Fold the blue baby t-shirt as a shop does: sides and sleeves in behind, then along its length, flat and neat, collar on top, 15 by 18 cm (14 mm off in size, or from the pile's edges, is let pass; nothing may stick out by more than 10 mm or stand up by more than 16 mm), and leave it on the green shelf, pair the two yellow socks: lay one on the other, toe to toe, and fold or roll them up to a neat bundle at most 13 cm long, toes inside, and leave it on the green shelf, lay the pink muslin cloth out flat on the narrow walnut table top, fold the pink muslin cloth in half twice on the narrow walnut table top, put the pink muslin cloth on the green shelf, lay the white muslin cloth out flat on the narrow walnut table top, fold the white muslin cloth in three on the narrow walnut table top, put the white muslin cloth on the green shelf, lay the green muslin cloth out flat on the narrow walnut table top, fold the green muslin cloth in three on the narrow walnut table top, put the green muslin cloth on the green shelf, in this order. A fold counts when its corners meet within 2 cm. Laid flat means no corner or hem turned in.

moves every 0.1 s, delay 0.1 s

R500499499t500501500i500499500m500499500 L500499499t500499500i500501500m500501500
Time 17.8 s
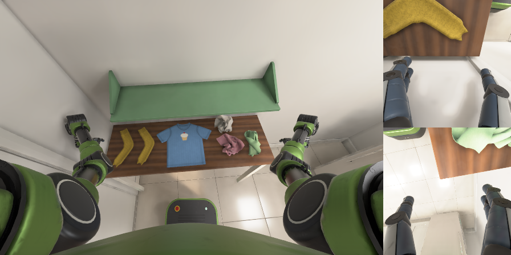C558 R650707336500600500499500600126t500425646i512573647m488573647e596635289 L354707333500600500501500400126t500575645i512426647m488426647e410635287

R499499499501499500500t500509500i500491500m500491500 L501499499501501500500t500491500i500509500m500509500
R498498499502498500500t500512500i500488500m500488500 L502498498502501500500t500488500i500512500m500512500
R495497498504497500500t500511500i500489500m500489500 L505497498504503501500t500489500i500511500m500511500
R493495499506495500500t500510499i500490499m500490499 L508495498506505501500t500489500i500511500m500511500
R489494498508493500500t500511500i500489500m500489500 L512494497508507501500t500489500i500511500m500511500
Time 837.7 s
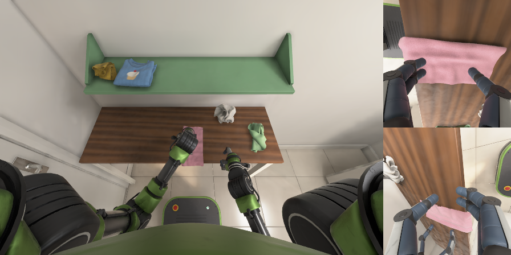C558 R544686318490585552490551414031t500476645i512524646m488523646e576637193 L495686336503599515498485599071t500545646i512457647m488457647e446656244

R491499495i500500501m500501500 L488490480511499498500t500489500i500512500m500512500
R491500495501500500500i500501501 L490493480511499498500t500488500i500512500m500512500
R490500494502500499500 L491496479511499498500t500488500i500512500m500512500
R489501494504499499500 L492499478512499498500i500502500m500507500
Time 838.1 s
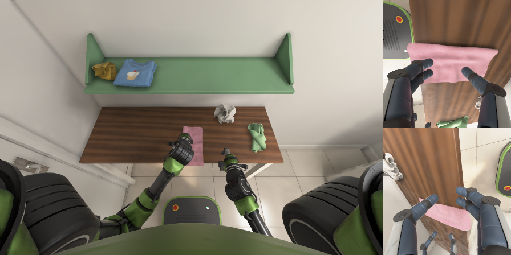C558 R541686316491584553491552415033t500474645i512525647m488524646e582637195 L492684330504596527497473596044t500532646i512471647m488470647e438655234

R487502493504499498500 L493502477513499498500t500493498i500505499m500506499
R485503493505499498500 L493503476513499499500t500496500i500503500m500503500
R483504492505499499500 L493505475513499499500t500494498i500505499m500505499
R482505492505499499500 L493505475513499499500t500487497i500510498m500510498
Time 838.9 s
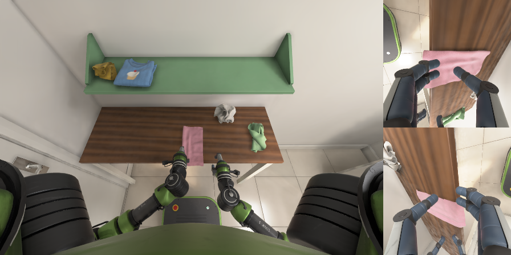C558 R532689312492579561494560421033t500474645i512525647m488524646e602637213 L489687317505585552494449586024t500520644i512479645m488479646e416649224

R481509493506499499500 L497509482513499499500
R480511493507499499500 L498510485514499499500t500503501
R480514493509500499500 L499514487514499499500
R478517494510500500500 L500517488514500499500
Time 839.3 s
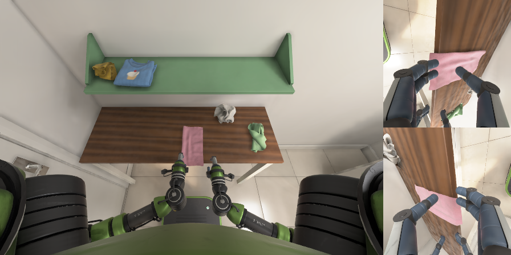C558 R526692310492574566496566425033t500474645i512525647m488524646e606640226 L488690312505577564492436577033t500525646i512476646m488476646e409647228

R478520494511500500500 L500521489513500500500
R478521494512500500500 L500522489513500500500
R480520494512501500500 L500522491513499500500
R482517496511501500500 L501520493513500500500
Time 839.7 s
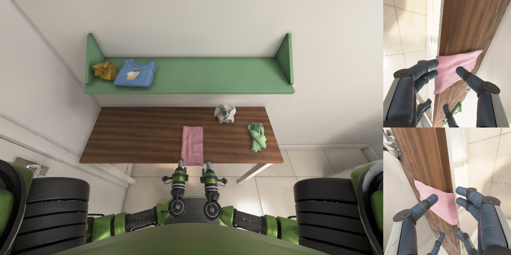C558 R519698308492565576495575435033t500474645i512525647m488524646e602645238 L488696309505566575492426567033t500526646i512476646m488476646e407647235

R486512498510500500500 L501516496511500500500
R490508502507500500500 L501511500509500500500
R495504508505500500500 L500507506
R498501514 L500505512
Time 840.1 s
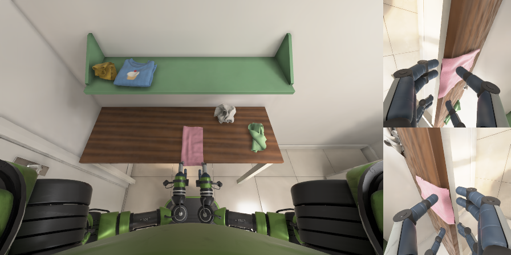C558 R516701308492558581495581442033t500474645i512525647m488524646e596648242 L489700308504558581492419558033t500526646i512476646m488476646e410648238

R500500517 L500503515
R500500517 L500502516
R500500514 L500501513
R500500511 L500500510
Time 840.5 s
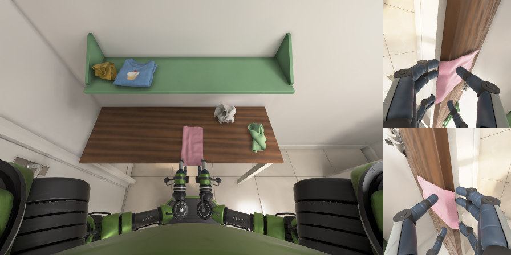C558 R515702314493557582495582442033t500474645i512525647m488524646e594648237 L489701313504558582492419558033t500526646i512476646m488476646e412649234

hold
L500499503
hold
hold
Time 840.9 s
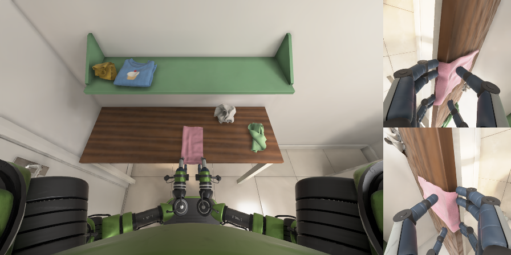C558 R515702315492557582495582443033t500474645i512525647m488524646e593648236 L489701315504558582492419558033t500526646i512476646m488476646e413649233

hold
R500500499t500495501i500505500m500505500 L500500498501500500500t500504500i500495501m500496501
R500500497t500493501i500507500m500507500 L500501496t500507500i500492501m500493501
R499501494501500500500 L499501494502500500500i500493500m500493500
R498502492502500500500 L498502492502500500500
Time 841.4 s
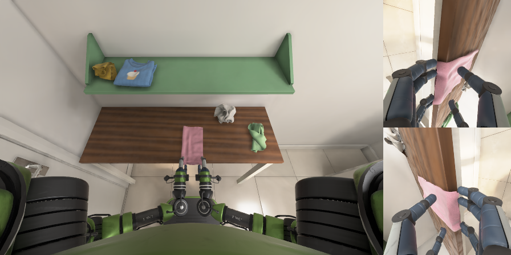C558 R515702315492557582495582443044t500469646i512530647m488530647e593648236 L488701314504557582492418557044t500531646i512470647m488470647e413649234

R498503491504500500500 L498504491504500500500
R498505491505500500500 L499506491505500500500
R499507493507500500500 L500507493506500500500
R499507494507500500500 L500507495507500500500
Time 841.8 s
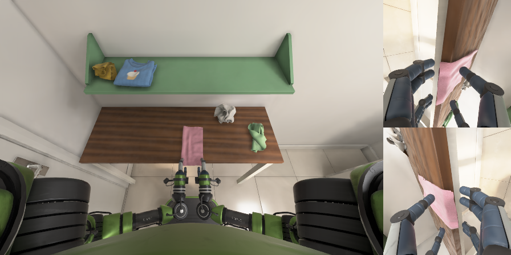C558 R515703312492553585494585447047t500467646i512532647m488531647e593649240 L488703312504553585492415553047t500532646i512468646m488468647e413649237

R500506496507500500500 L500506496506500500500
R500505497505500500500 L500505498505499499500
hold
L500502499502500500500
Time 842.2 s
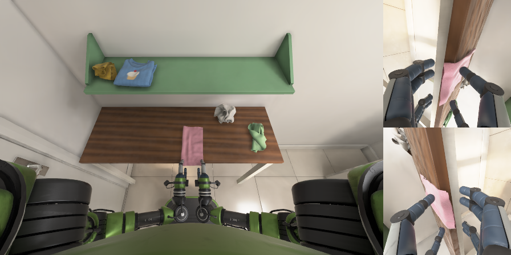C558 R515705311492547588494588452047t500467646i512532647m488531647e591650242 L488705311504548588492412548047t500532646i512468646m488468647e415650238

L500500499
hold
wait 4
R500500501
hold
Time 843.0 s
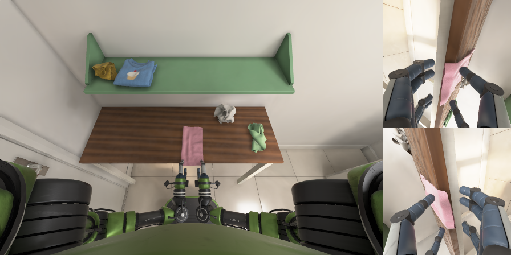C558 R515705311492547588494588452047t500467646i512532647m488531647e591650242 L488705311504547588492412547047t500532646i512468646m488468647e415650238

hold
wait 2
R500500501 L500500501
R500500502 L500500503
R500500504 L500500505
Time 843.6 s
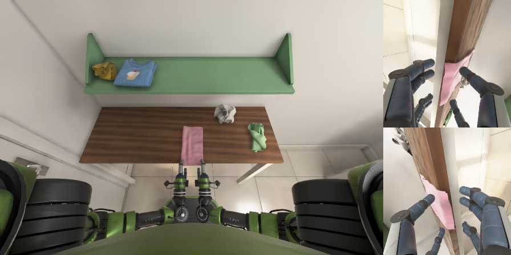C558 R515705312492547588494588452047t500467646i512532647m488531647e591650241 L488705311504547588492412547047t500532646i512468646m488468647e415650238

R500499506500501500500 L500500507
R500499508 L500500508500499500500
R500499509 L500499509
R499500509501500499500 L501499509500499501500
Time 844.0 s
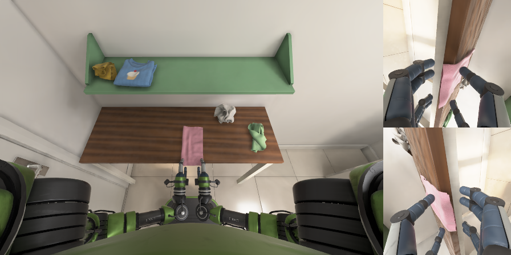C558 R515705314493547588494588452047t500467646i512532647m488531647e590650240 L488705314503547588492412547047t500532646i512468646m488468647e416651236

R499500508 L501499509
R499499506 L501499507
R500497504500501499500 L500498504
R500493502 L500495501
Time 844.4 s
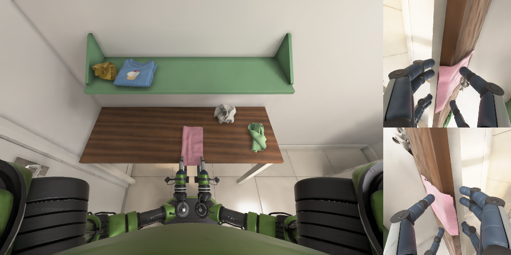C558 R514705316493547588495588453047t500467646i512532647m488531647e588651238 L488705316503547588493412547047t500532646i512468646m488468647e417651235

R500490501 L500492499
R500489500500500500500 L500490498
R500489499 L500489498
R500489499 L500489497
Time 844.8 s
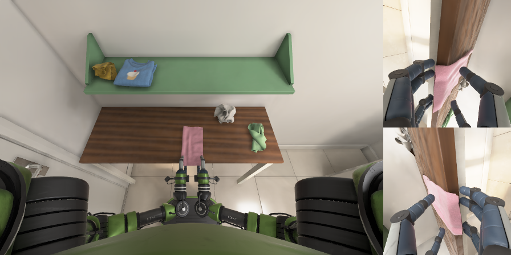C558 R514702317494547588495588453047t500467646i512532647m488531647e589650238 L488702316503547588493412547047t500532646i512468646m488468647e416650235

R500490498 L500489496
R501490498 L500489496
R500491497 L500490497
R500492498 L500491498
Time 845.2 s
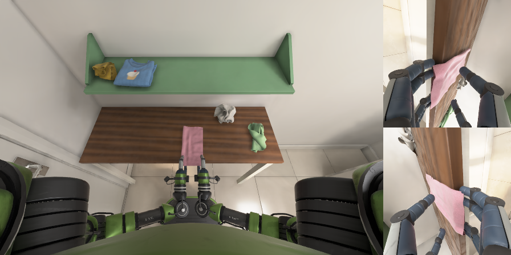C558 R515699316494547588495588453047t500467646i512532647m488531647e591649238 L488699315503547588493412547047t500532646i512468646m488468647e414650235

R500493498 L500493499
R500495499 L500494499
R500496499
hold
